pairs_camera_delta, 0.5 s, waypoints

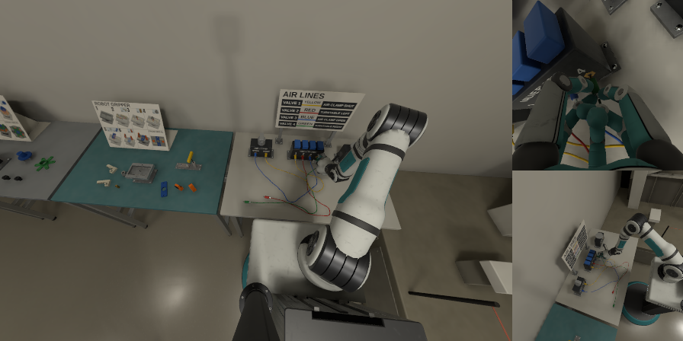R 386 -50 1060, -6 -27 96, -6 96 27, 27, tips 0 -23 144, 10 1 145, -10 -14 110, 13 -19 86, -9 -1 144. Base. Camera 940, 0 -51 -86

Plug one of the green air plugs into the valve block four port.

position x=+0 y=-8 z=+5 rotation rx=+5.9 ry=+0.2 rz=+0.4 grip=+2 thumb thumb_x=+0 thumb_y=+0 thumb_z=+0 index index_x=-14 index_y=+0 index_z=-8 middle middle_x=-3 middle_y=-3 middle_z=-10 ring ring_x=-1 ring_y=+2 ring_z=+7 little little_x=+13 little_y=+2 little_z=-9 | base forward=+0 left=+0 turn_left=+0.0
